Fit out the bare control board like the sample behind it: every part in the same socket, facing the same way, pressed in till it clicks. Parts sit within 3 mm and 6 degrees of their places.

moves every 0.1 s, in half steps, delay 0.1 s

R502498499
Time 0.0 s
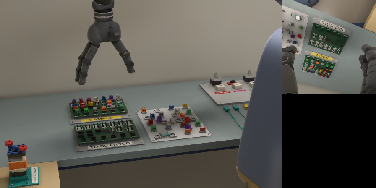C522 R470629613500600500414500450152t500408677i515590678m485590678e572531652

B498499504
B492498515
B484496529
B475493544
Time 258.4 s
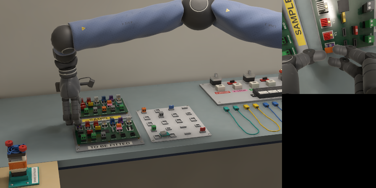C522 R440680626508600501500502400007t500483659i515517660m485508659e545578613

hold
hold
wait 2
Rt500502499i500497499
R504498496500498500500t500501500i500499500
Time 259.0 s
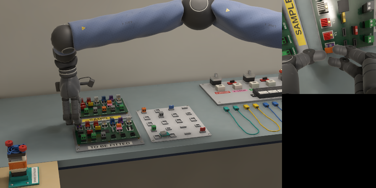C522 R440680626508600502500502400007t500483659i515517660m485508659e545578613

Rt500498500i500501500m500502500
Rt500497500i500503500m500503500
Rt500495500i500505500m500505500
Rt500494500i500507500m500512501
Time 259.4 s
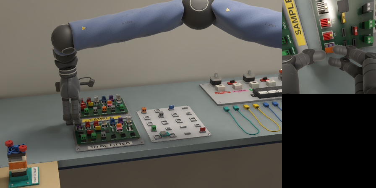C522 R440680625508600501501501400011t500481659i515518660m485510659e545577613

R504494498i500504500m500511501
R504488498t500498499
R504480498
R504472498e496498482
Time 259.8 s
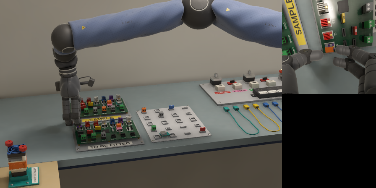C522 R440678625508600502501501400024t500476659i515523660m485521660e545576613

R504466498m500501500e498484479
R504462498
R505462497
R505470497
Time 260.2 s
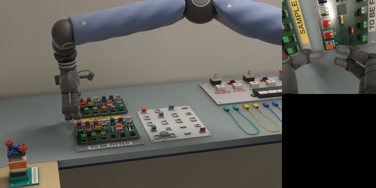C522 R440672625508600502501501400024t500476658i515523660m485522660e546571611

R504482498
hold
hold
hold
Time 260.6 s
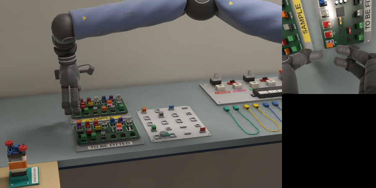C522 R440669626508600502501501400024t500476658i515523660m485522660e546570610

Rt500500501m500501501
Rt500492508i500508507m500508508
Rt500474518i500528518m500529518
Rt500448519i500546519m500546519
Rt500444510i500552510m500553510
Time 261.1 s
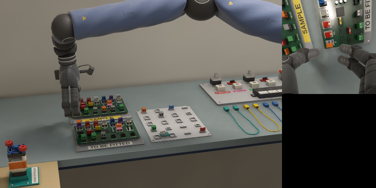C522 R440669625508600501501501400058t500460672i515540674m485540674e546570610

Rt500460501
Rt500480497i500521498m500521498
Rt500493498i500511498m500511498
hold
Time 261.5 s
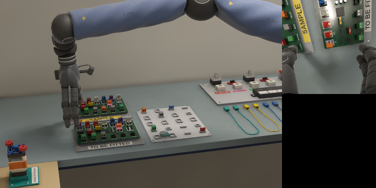C522 R440669625508600501501501400152t500409677i515587679m485588679e546570610

Rt500503499i500497499m500497499
Rt500511500i500489500m500488500
Rt500511500i500489500
Rt500511499i500489499m500490499
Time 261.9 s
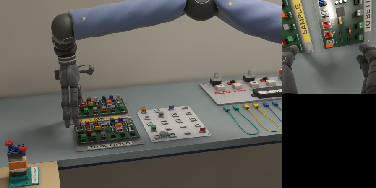C522 R440669625508600501501501400139t500418677i515579679m485579679e546570610

Rt500508499i500490499m500490499
Rt500506500i500489500m500489500
Rt500506500i500488500m500488500
Rt500506500i500487500m500488500
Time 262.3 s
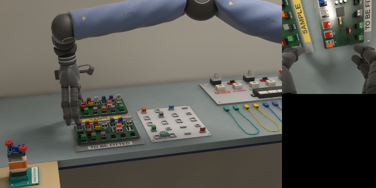C522 R440669625508600501501501400117t500427677i515566678m485567678e546570610

Rt500507500i500488500m500488500
Rt500508500i500488500m500488500
Rt500509500i500488500m500488500
Rt500509500i500488500m500488500
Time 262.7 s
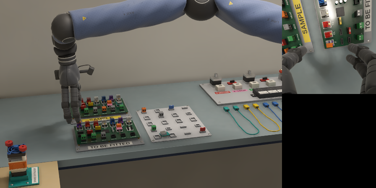C522 R440669625508600501501501400093t500437677i515551678m485552678e546570610

Rt500509500i500488500m500488500
Rt500510500i500488500m500488500
Rt500509500i500488500m500488500
Rt500511500i500488500m500488500
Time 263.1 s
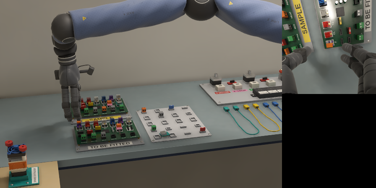C522 R440669625508600501501501400067t500448677i515537678m485538678e546570610

Rt500512500i500495500m500489500
Rt500512500i500495500m500495500
Rt500512500i500496500m500496500
Rt500512500
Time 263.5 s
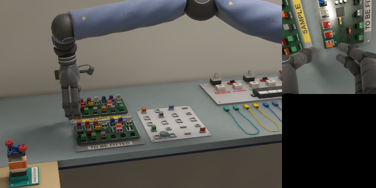C522 R440669625508600501501501400045t500462677i515529678m485529678e546570610

Rt500502499m500497499
Rt500503500m500499500
Rt500502500i500499500m500499500
Rt500507499i500497499m500497499
Rt500505500i500498500m500499500
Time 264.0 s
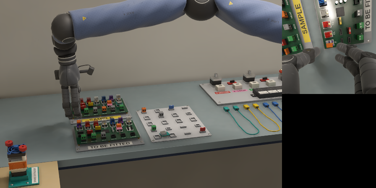C522 R440669625508600501501501400036t500469677i515527678m485527678e546570610

Rt500502500i500498500m500498500
Rt500501501i500500501m500500501
hold
Rt500501500
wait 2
R502498499497514504500t500505500i500494500m500495500
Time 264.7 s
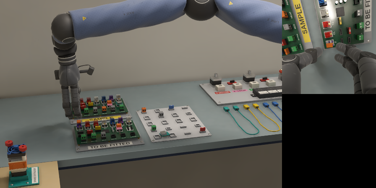C522 R440669625508600501501501400030t500473677i515526678m485525678e546570610

R502500499496528506500
R504500503495534507500t500505500m500495500
R503500501495530507500t500503499i500497499m500497499
R502502499498520505500t500501500m500499500
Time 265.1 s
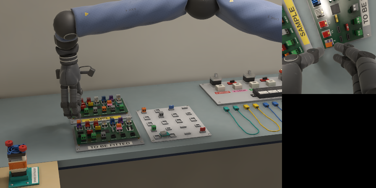C522 R440669626504600497482498402020t500478677i515520678m485521678e549570620

R503504496m500499500
hold
R501500497
hold
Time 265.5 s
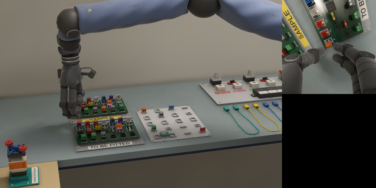C522 R439670626502600497476498403018t500479677i515519678m485519678e550570622

hold
R504506498498500501500
R502516499
R502524499
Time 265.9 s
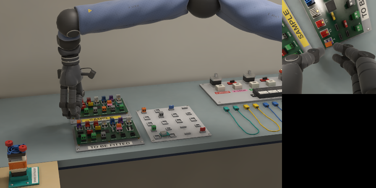C522 R439671626502600496476497403018t500479677i515519678m485519678e550571623

R503524496
R503520496
R504514498
R504510498
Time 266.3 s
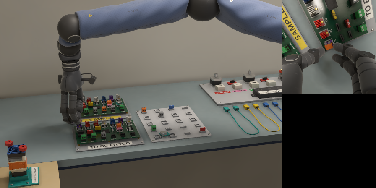C522 R439676626502600496477497403018t500479677i515519678m485519678e549574624

R503506496
R501502497
hold
hold
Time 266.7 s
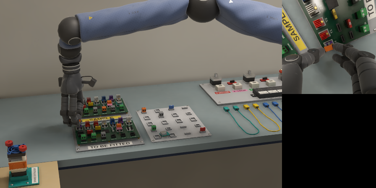C522 R439678626502600496477497403018t500479677i515519678m485519678e549575624

Rt500504500i500497500m500496500
R503498496t500505500i500496500m500495500
Rt500505500m500495500
Rt500500499i500501500m500495500
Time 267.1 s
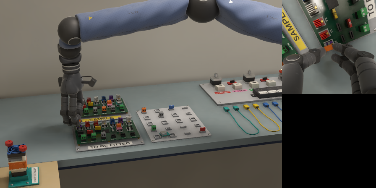C522 R439678626502600496477497403012t500482677i515518678m485515678e549575624

Rt500499500m500495500
Rm500495500
Rm500495500
Rt500503499i500498499m500499499
